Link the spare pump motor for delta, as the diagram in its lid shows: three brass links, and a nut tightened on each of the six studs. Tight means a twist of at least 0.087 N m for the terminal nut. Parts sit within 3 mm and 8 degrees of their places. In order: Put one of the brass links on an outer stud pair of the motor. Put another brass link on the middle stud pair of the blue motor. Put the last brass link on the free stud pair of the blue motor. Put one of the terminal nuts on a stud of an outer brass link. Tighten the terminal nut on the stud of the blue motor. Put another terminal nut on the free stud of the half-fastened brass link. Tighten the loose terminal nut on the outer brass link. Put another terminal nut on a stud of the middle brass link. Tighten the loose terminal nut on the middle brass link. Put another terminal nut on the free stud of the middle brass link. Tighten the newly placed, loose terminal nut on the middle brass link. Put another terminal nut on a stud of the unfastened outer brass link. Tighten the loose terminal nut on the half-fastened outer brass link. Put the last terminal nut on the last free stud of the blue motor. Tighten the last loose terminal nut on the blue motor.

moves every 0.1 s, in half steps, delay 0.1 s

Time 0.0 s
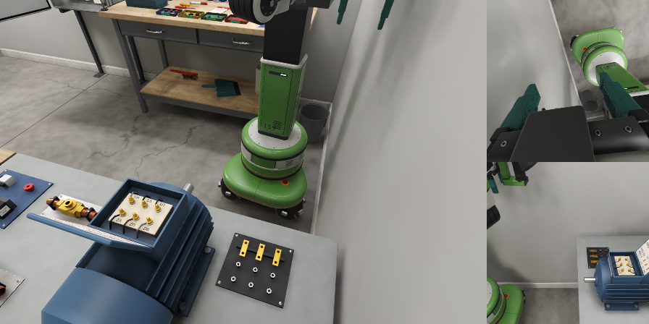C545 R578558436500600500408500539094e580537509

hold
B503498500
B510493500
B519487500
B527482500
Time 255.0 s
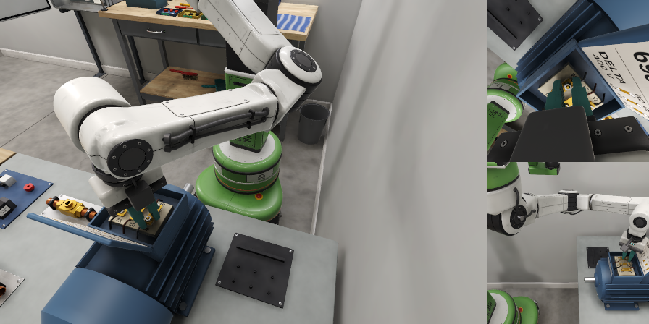C545 R456604313500600500443500418016e521561362

R500498500500382500500
R500500500500382500500e482534509
R498500500500416500500
R498500500500464500500
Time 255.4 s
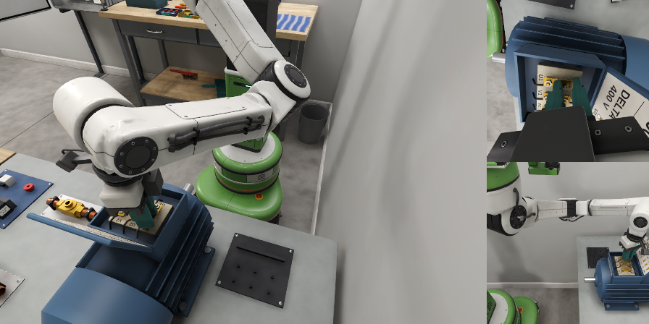C545 R456604313500600500518500402016e518568364

hold
hold
R502498502500500498484
hold
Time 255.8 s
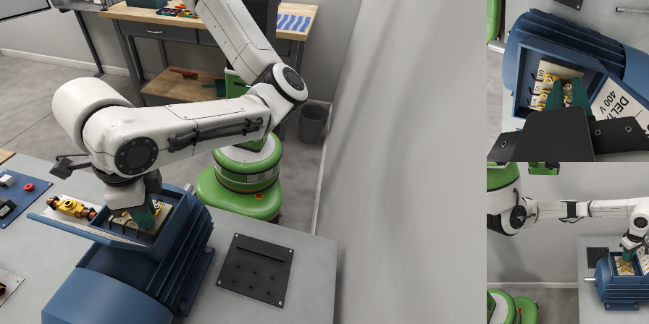C545 R456604314500600500521500402016e517568364

R500500500
hold
hold
hold
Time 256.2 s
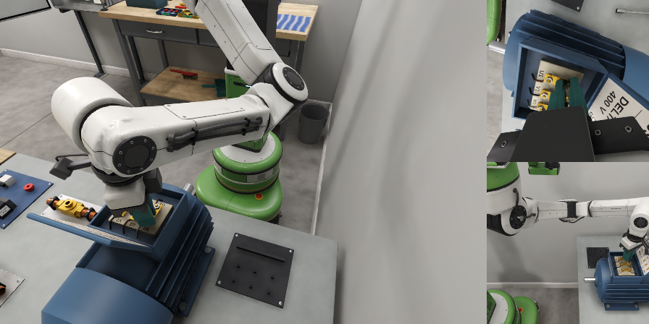C545 R456604313501600500521500402009e517568364

R500500500500502500500
R498498500498536502500e523456489
R500500500500582502500e539420480
R500500500500610500500
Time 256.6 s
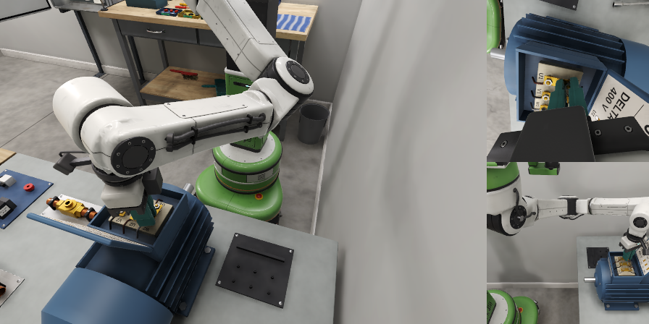C545 R456604313500600500493500400009e521560362

R500500500500618498500e517454489
R500498500500618500500
R500498502500618500500
R500498502500618500500e508468492
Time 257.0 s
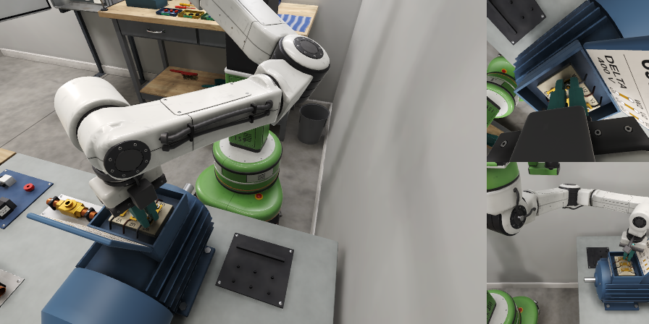C545 R456604313500600500420500440009e524552360

R500498502500620500500
R500498502500620500500e506466492
R500498502500618500500
R500498502500618500500
